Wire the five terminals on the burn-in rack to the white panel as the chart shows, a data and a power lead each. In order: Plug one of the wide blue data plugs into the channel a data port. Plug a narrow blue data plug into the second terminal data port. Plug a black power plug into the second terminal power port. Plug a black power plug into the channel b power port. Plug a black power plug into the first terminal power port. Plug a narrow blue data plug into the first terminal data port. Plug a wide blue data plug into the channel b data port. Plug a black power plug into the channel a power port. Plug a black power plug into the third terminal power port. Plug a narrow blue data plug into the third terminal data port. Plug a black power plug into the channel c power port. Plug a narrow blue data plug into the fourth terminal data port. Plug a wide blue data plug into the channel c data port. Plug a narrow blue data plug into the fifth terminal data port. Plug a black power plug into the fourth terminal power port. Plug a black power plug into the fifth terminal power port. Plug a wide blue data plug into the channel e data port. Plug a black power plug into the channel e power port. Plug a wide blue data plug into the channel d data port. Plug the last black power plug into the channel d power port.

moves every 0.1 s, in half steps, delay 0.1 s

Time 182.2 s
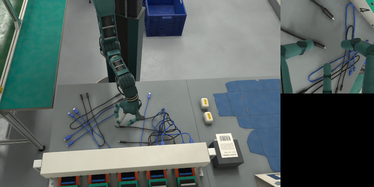C559 R486757366458584464409460511064t500460647i535520647m465520647e471716449

R508482501498538502500
R510486501496538499500
R510486501496538499500
R508486501496536497500
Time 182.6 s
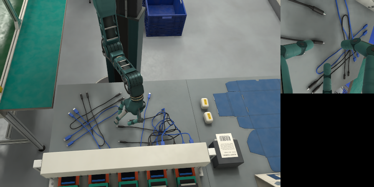C559 R488753367450583475416460537064t500460647i535520647m465520647e474715445

R510488499494536497500
R510490501494536497500
R512488500492536497500
R512488500492536497500
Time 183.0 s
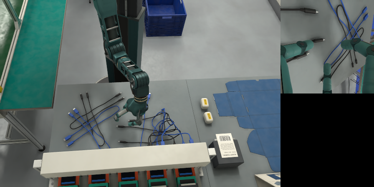C559 R490751367446583486429464560064t500460647i535520647m465520647e478713441

R514490500491536495500
R514490502491532495500
R514488500491528495500
R522486499492518497500
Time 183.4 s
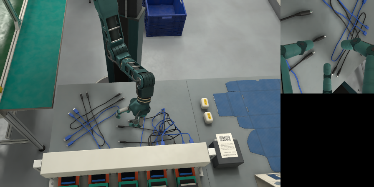C559 R492748368446584494445470578064t500460647i535520647m465520647e481712439

R528484502496508497500
R520490501498502500500
hold
R498500500
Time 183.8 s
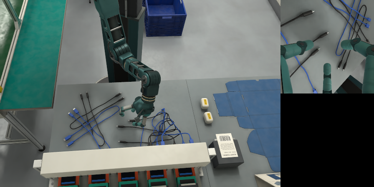C559 R497746368447585495450474582064t500460647i535520647m465520647e483711437

hold
hold
hold
R500504500
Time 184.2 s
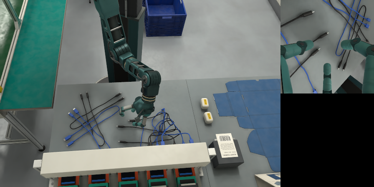C559 R497746368447585495450474582064t500460647i535520647m465520647e483711437

R500518500e500516500
R500534500e500534500
R500546500e500544500
R500550500e500544502
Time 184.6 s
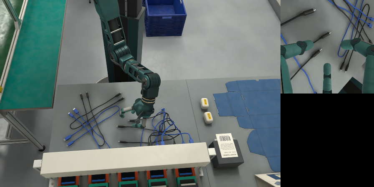C559 R497753368447585495450473582064t500460647i535520647m465520647e483717437

R500548500e498544502
R500538500e500542500
R500522500e503534496
hold
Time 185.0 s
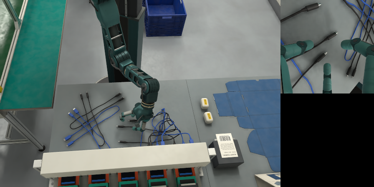C559 R497761368447585495450473582064t500460647i535520647m465520647e483726437

hold
hold
hold
hold
R494506499500504500500t500504495i495497492m505497492
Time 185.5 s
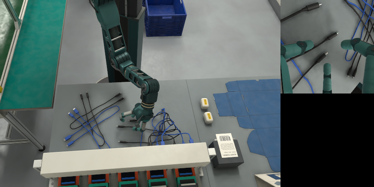C559 R497761368447585495450474582064t500460647i535520647m465520647e483726437

R488510496500506500500t500512490i490494490m510494490
R484510496500506500500t500512490i490494491m510494491
R485508494500506500500i491495496m509495496
R485510494500506500500t500503498
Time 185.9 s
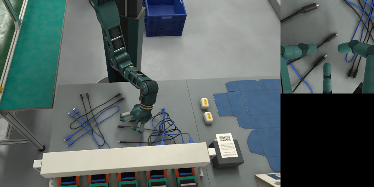C559 R494763367447585497453473584041t500471637i525514637m475514637e482726437

R485510494500506500500t500502500i495497500m505497500
R484510496500506500500t500503500i496497500m504497500
R486510496500506500500t500505500i496497500m504497500
R486510496500506500500t500505500
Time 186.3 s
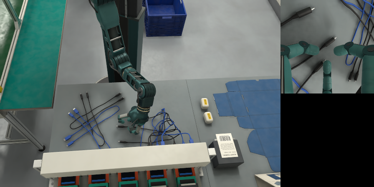C559 R491765366447585500457473586030t500475637i519511637m481511637e481726436

R486508496500506500500t500504500
R485508494500506500500t500500499i499499499
R487510494500506500500t500502499i496498498m504498498
R492516497t500502500i499500500m501500500
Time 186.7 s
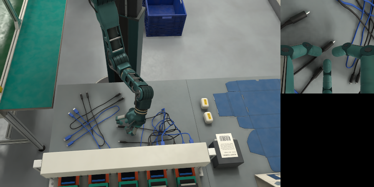C559 R488767365447585502461473588023t500479636i517510636m483510636e480726436

R496522499t500502500i498499499m503498499
R498522502i502501501m498501501
R500520502
R502518500500502500500m494504504
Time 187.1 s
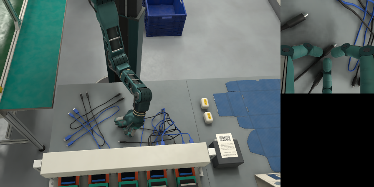C559 R487769365447585503462473588017t500481636i515509636m489506633e480726436

Rm492504505
Rm491505505
Rm490506505
R506508503t500498500i502501500m487507505
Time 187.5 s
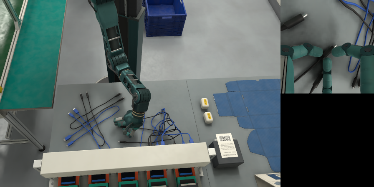C559 R486770364448585504462473588018t500481636i517510636m489507634e480726435

R506478503t500492500i507504500m481511505
R504446499497500504500t500486501i511507500m483510502
R507452497494496501500t500485506i515508508m486508507
R507480495492492501500t500486511i513507511m492505509
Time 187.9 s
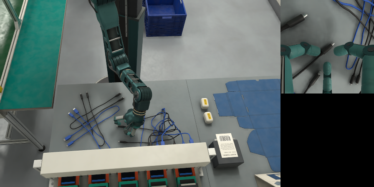C559 R488763364448585502461474588045t500470637i524514637m470517639e480726435

R505498495492490501500t500492509m497502507
R507502491492488501500
R509500491492488501500t500499502
R509500491492488501500
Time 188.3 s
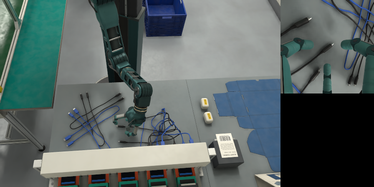C559 R489763363448585494455478587064t500460647i535520647m465520647e480727437

R507500493492488499500
R507500493490488499500t500500499
R509500493490490499500
R509500493492490501500
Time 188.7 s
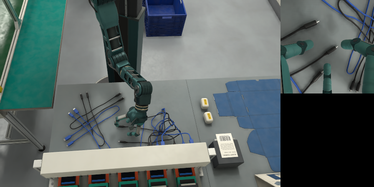C559 R491762361449584483447485583064t500460647i535520647m465520647e479728441

R507502491492488501500
R507504491492488499500
R505516497
R500528502498498500500
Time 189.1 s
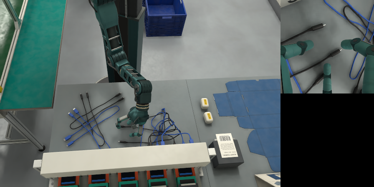C559 R493763359451583474441490580064t500460647i535520647m465520647e477729443

R498522512
R501514522m497502501
R504510529m494504502
R504508531m491505502
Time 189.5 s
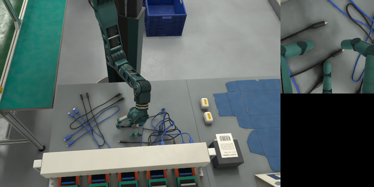C559 R493766361451583474440490579060t500460647i535520647m471517646e476730446

R502504531
R500506528m491505502
R499506518m491505502
Rm490506503
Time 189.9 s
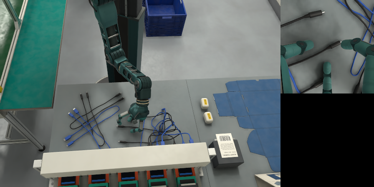C559 R493766367451583473440490579060t500460647i535520647m470517646e475730449

Rm489506503
Rm488507503
Rt500502498i498499496m495503498
R496508501504506501500t500507493i493496489m503498491
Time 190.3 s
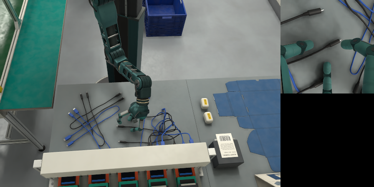C559 R493766367451583473440490579061t500460647i535520647m469518646e475730449

R494508499506510501500t500512490i490494490m507496491
R492506497508512501500t500510492i490494494m508495494
R493502495508514501500t500506496i491495498m508495498
R493502495508514501500i495497499m505497499
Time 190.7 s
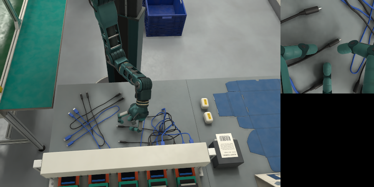C559 R492767367449584480445486582042t500471638i525515637m475514637e476730447

R493502495506512501500t500502500i495497500m505497500
R493502495506512501500t500503500i496497500m504498500
R493502495508512501500t500504500
R493502493508512501500t500507500m502499500
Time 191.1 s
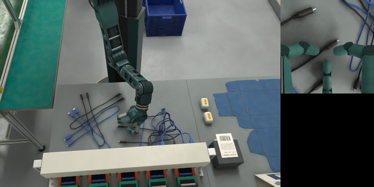C559 R490768366447584491454481587028t500475637i518510637m482510637e479728441

R493502493508512499500t500503498i498499498m502499498
R493502495508512499500t500501500i499500500m501500500
R492504497508510501500t500500499i498499499m502499499
R494514497t500504498i495497497m505497497
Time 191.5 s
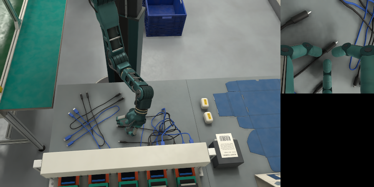C559 R489768365447585499461476589022t500479636i516509636m484509636e480727437

R498520498502502500500t500501500i499500500m501500500
R500520500t500503499i497498498m503498498
R500518502t500499502i503502502m496502503
hold
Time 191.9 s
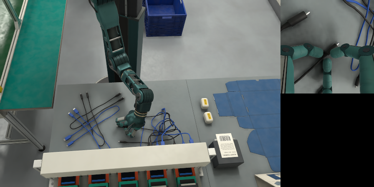C559 R488770365447585502463474589016t500482635i513508634m487507633e481726436

Rt500499503m494503505
Rm494504505
Rm493504505
Rt500502501i498499500m498501503
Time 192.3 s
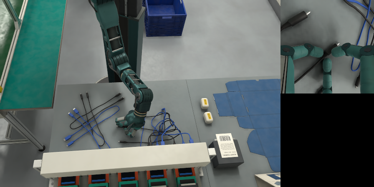C559 R488770364447585502463475589018t500482636i516509636m487508635e480726436

Rt500505501i496498500m502499502
hold
Rt500505500i496498500m502499501
Rt500505500i496498500m503499501
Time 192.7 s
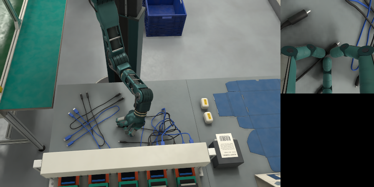C559 R489771365448585503463474589010t500487636i513507636m489506635e481726436

R496518497i496498500
Rt500499500i501500500
Rt500501499i499499500m499500501
Rt500504497i495497497m503498498
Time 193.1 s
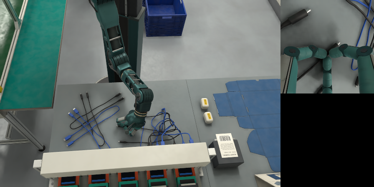C559 R489771365447585503463474589007t500489636i512507636m490506635e481726435

Rt500504498
hold
Rt500504497m504498497
Rt500504497i497498498m505497497
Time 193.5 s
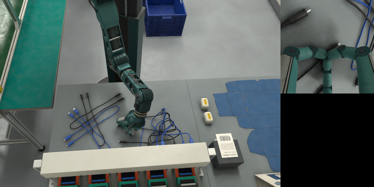C559 R489771365448585503463473589003t500491636i507504633m490506635e481726435

Rt500505497
hold
Ri497498498m507496496
R496510497t500506496i496498498
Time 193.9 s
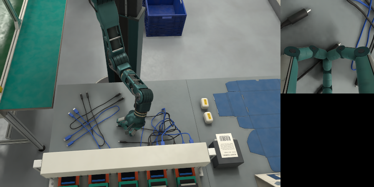C559 R489771365448585504463473589002t500491636i507504633m490506635e481726435

R496504497i495497497m508495495
R496492497t500507495m509495494
R496478499
R498460512t500506496i497498498m507496495
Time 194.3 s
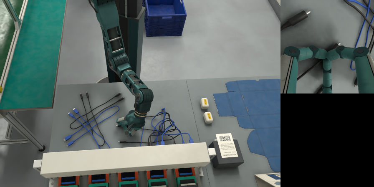C559 R488769364447585503463473589002t500491636i506504633m491505635e481726435

R498450524t500506497m506496496
R497442534492496497500m507496495
R496434538485490492500t500507496i496497497m508495495
R498434538481482489500t500508495i494497496m509495493
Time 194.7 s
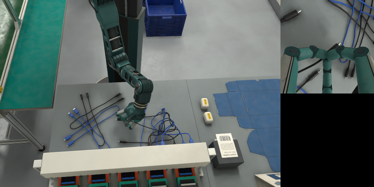C559 R488756371449586496459480589002t500491636i506504634m491505636e478728441

R503436535479476489500t500508494m510494492
R512440528481472491500i494496495
R521446519485468494500t500509494
R531452509488466498500
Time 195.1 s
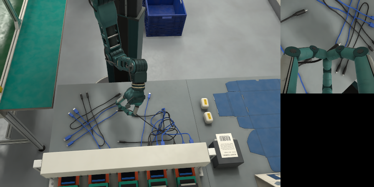C559 R491743376459587474441496580001t500491636i506504634m491505636e474731450

R538458500490464502500
R546466491491464505500
R548472487495464505500
R549478483497464508500t500508495i494497496m509495493
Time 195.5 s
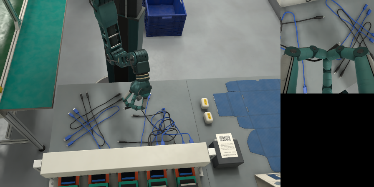C559 R500735374465584458422498562001t500491637i506504634m491505636e476730449

R549480481497464510500t500507496i496498498m508496495
R549482481495464509500t500506496
R549482481495464509500t500507495i495497497m509495494
R549484481495464509500t500508494i494496495m510494492
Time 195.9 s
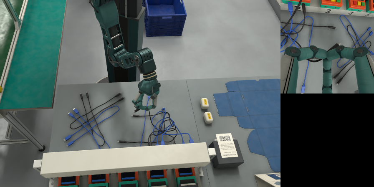C559 R511731370472580447408494539001t500491637i506504634m491505637e480729445

R549482481495464509500t500509493i493496494m511494491
R550482479495464509500t500509494i494496495m510494492
R552482479495464507500i493496495m511494492
R552482479493464507500
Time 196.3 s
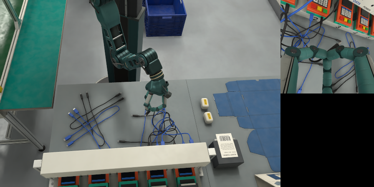C559 R521728366480576439402488517001t500491637i506504634m491505637e484727442

R552482479491464509500
R554480478493464509500t500510493i493496494
R556480476493464507500
R559482472493464507500
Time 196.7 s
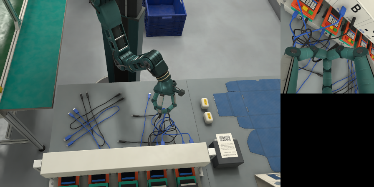C559 R534723360495571430402481488001t500491637i506504635m491505637e489724435

R561484469493464509500t500508494i495497496m509495493
R560494460498466512500
R558512452506468515500
R539530443514474516500i494497495m510494492
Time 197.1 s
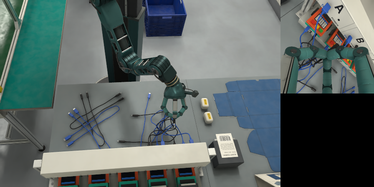C559 R548722351506571429411472465001t500491637i506504635m491505637e496717426

R519542440518482515500t500509494i493496495
R506536444513490510500t500510493i493496494m511494491
R503522450505496505500
R501508468
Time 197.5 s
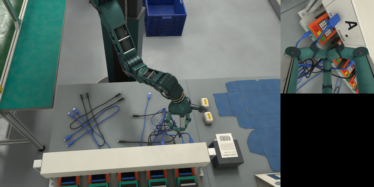C559 R550730339505577437417469455001t500491637i506504635m491505637e499709416

hold
Rt500509494i493496495m510494492
Rt500507495i495497497m508495494
R500500500
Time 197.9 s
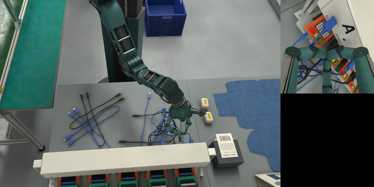C559 R550730338506577437417469455001t500491637i506504635m491505637e499709415

R503498492504500499500
R504492484508500499500
R502494486
R498500490
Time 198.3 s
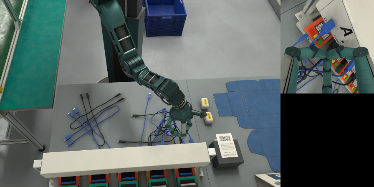C559 R551729336506579439416471454001t500491637i506504635m491505637e499706412

R495506495
R495504495
R497506495
R497506495
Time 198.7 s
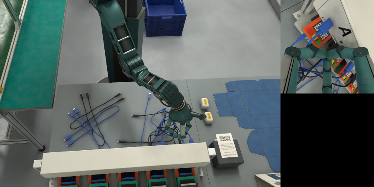C559 R550730335506579439416471454001t500491637i506504635m491505637e499706412

R499500496
R501492494t500508495i494497496m509495493
R501488492t500509494i493496495m510494492
R501488490t500510493i492496494m511493491
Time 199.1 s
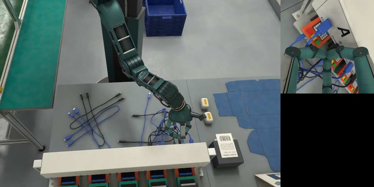C559 R550730334506579439417471453001t500491638i506503635m491505637e499706412

R501490490
hold
hold
hold
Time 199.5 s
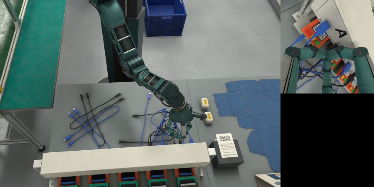C559 R550729334506580440417471453001t500491637i506503635m491505637e499705411

R499498490
R498496486
R497496477
R498496473
R500496472498502500500
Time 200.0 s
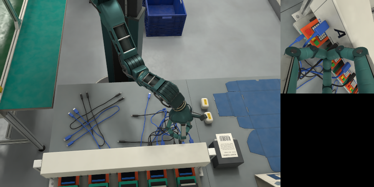C559 R550728333506580440417471453001t500491637i506503635m491505637e499703410

R500498474
hold
hold
R498502486
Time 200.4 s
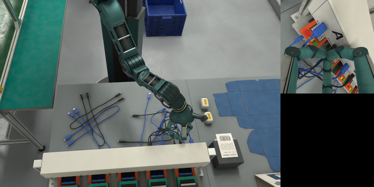C559 R550728332506580440417471453001t500491637i506503634m491505637e500702409

R498504498
R499504506
R499502510
R499500510t500509494i494497495m510494492
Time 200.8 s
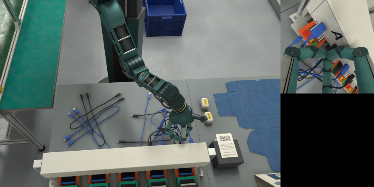C559 R550728332506579439416471454001t500491638i506503635m491505638e499704410

Ri495497496m509495493
Ri494496495m510494492
R501500508t500510493i493496494m511494491
Ri492495493m512493490
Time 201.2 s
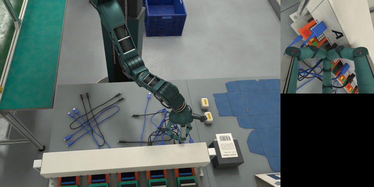C559 R550728332505579439416471454001t500491638i506503635m491505638e499704410

R499500506t500507494i496498495m508495492
R499500504t500497497i504502499m499501496
R499494508t500488499i512507501m491505498
R498488514t500486500i513507502m490506499
